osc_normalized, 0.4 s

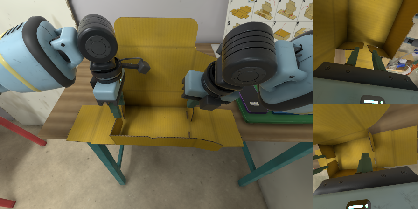R 479 -98 932, 34 19 -92, -1 -98 -20, 0. L 486 112 903, -2 -1 -100, -100 3 2, 39. Base. Head 0 50. Camera 207 -1 1250, 64 0 -76, 0 -100 0

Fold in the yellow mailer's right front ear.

[-0.490, -0.261, -0.046, -0.023, 0.353, 0.023, 1.00, 0.000, 0.000, 0.000, 0.000, 0.000, 0.000, 0.24, 0.000, 0.000, 0.000, 0.000, 0.000]
